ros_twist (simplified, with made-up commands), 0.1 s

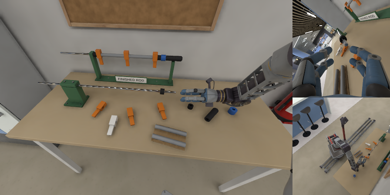R 778 286 140, -36 92 -13, 64 14 -76, 44, tips 19 -30 146, 18 30 147, -18 30 146, -18 -29 147. Base. Head 30 44. Camera 292 230 561, 63 36 -69, 49 -87 0

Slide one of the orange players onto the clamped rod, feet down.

twist: {linear: {x: -0.040, y: -0.018, z: 0.008}, angular: {x: -0.14, y: -0.66, z: 0.34}}
gripper: {position: 0.044}
thumb: {thumb_x: 0.000, thumb_y: 0.000, thumb_z: 0.000}
index: {index_x: 0.000, index_y: 0.000, index_z: 0.000}
middle: {middle_x: 0.000, middle_y: 0.000, middle_z: 0.000}
ring: {ring_x: 0.000, ring_y: 0.000, ring_z: 0.000}
cmd_vel: {linear: {x: 0.000, y: 0.000}, angular: {z: 0.00}}
head: {pan: 0.00, tilt: 0.00}
